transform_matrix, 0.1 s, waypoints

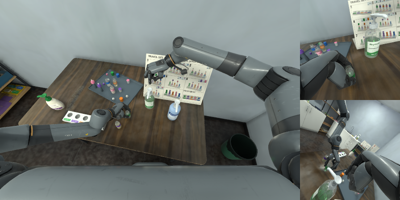R 558 -2 240, -5 31 -95, -17 94 31, 0, tips 24 44 81, 23 47 124, 6 44 75, -13 40 67. L 461 143 42, 1 -44 -90, -100 0 -1, 21, tips 16 -27 124, 25 -63 125, 6 -65 124, -14 -43 56. Base. Head 0 57. Camera 120 0 726, 55 0 -84, 0 -100 0
right matrix: -0.985 -0.167 -0.052 0.558 -0.175 0.936 0.305 -0.002 -0.002 0.310 -0.951 0.240; gripper: 0.000; thumb: 0.024 0.044 0.081; index: 0.023 0.047 0.124; middle: 0.006 0.044 0.075; ring: -0.013 0.040 0.067
left matrix: -0.007 -1.000 0.009 0.461 -0.896 0.002 -0.444 0.143 0.444 -0.011 -0.896 0.042; gripper: 0.021; thumb: 0.016 -0.027 0.124; index: 0.025 -0.063 0.125; middle: 0.006 -0.065 0.124; ring: -0.014 -0.043 0.056
base: 0.000 0.000 0.000
head: -0.002 0.994

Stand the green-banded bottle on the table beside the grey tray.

right matrix: -0.985 -0.165 -0.052 0.559 -0.173 0.936 0.306 -0.002 -0.002 0.311 -0.950 0.239; index: 0.024 0.047 0.124; ring: -0.013 0.041 0.067
left matrix: 0.004 -1.000 0.014 0.461 -0.896 -0.010 -0.444 0.143 0.444 -0.010 -0.896 0.040; gripper: 0.007; thumb: 0.018 -0.038 0.120; index: 0.024 -0.059 0.123; middle: 0.006 -0.063 0.122; ring: -0.014 -0.042 0.059
base: 0.000 0.000 -0.001
head: -0.014 0.982
